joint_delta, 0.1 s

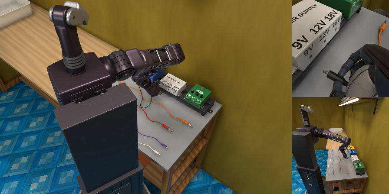R joints 27 74 -81 105 -140 78 35, 259 -452 52, 40 -30 -87, -86 -45 -24, 2, tips 15 28 90, 15 48 92, 6 38 54, -8 36 48, -18 35 43. Torso joints 801. Base. Camera -618 124 1136, 59 -34 -73, -50 -87 0

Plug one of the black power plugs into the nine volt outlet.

R500505501494508493494498t501505498i501495498m500500500r500500500l501500500
